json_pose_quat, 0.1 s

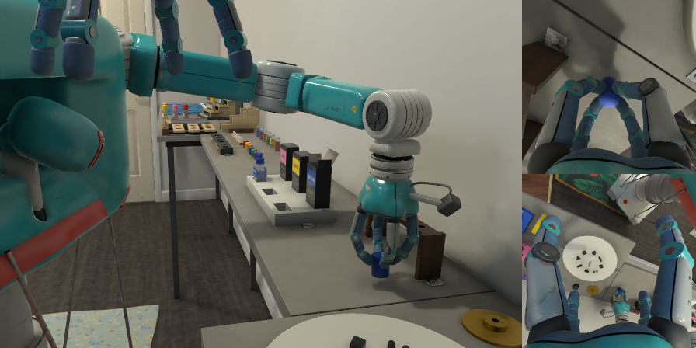R 295 -140 324, 0 0 -100, 0 100 0, 126, tips 0 -73 123, 72 0 123, 0 72 123, -72 0 123. L 521 170 45, 0 1 -100, 11 -99 -1, 19, tips 0 14 121, 14 0 121, 0 -18 122, -18 0 123. Base. Camera 424 -423 321, -14 96 -25, 99 15 1
{"right": {"position": [0.295, -0.140, 0.324], "rotation": [0.002, 0.000, -1.000, 0.000], "gripper": 0.126, "thumb": [0.000, -0.073, 0.123], "index": [0.072, 0.000, 0.123], "middle": [0.000, 0.072, 0.123], "ring": [-0.072, 0.000, 0.123]}, "left": {"position": [0.521, 0.170, 0.045], "rotation": [0.003, -0.998, -0.057, 0.002], "gripper": 0.019, "thumb": [0.000, 0.014, 0.121], "index": [0.014, 0.000, 0.121], "middle": [0.000, -0.018, 0.122], "ring": [-0.018, 0.000, 0.123]}, "base": [0.000, 0.000, 0.000]}

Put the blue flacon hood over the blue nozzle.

{"right": {"rotation": [0.001, 0.000, -1.000, 0.000]}, "left": {"position": [0.521, 0.171, 0.090], "rotation": [0.004, -0.996, -0.087, 0.003], "gripper": 0.004, "thumb": [0.000, -0.013, 0.100], "index": [-0.025, 0.000, 0.085], "middle": [0.000, 0.025, 0.081], "ring": [0.025, 0.000, 0.081]}}
